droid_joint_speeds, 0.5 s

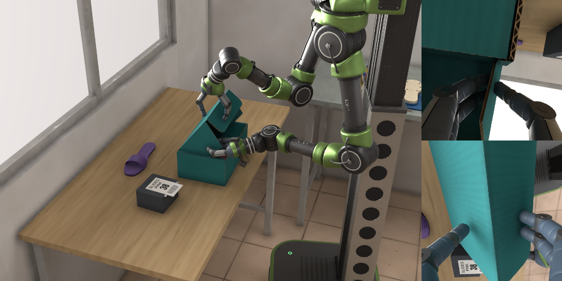R joints -33 13 115 -26 -98 -146, 491 -11 252, -3 1 -100, -98 22 4, 67, tips 0 -39 145, 12 44 146, -12 46 146. L joints -34 -23 108 -75 -52 -13, 491 76 155, 88 -38 -29, 38 92 -6, 0, tips 0 9 145, 12 -5 145, -12 -6 145. Torso joints 691. Base. Camera 268 1844 1255, 11 -85 -51, -99 -12 0

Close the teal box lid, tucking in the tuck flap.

[0.10, 0.07, -0.16, 0.14, -0.01, -0.03, 0.62, 0.000, 0.000, 0.000, 0.000, -0.008, -0.001, 0.000, -0.010, -0.002, 0.00, 0.00, 0.00, 0.00, 0.00, 0.00, 1.00, 0.000, 0.000, 0.000, 0.000, 0.001, -0.002, 0.000, -0.002, 0.002, 0.000, 0.000, 0.000, 0.000]
